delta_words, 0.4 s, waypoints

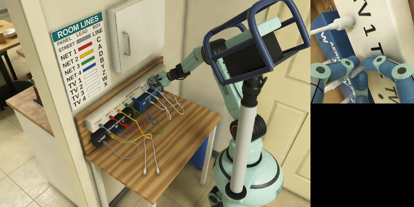R -26 990 1353, -72 63 28, 3 -38 93, 9, tips 0 -12 148, 9 5 146, -13 6 144. Base. Camera 1200, 0 64 76, 100 1 0

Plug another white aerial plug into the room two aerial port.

R left 4 away 2 tipaway 0 close 9t500509496i500500500m509492494 B500500500
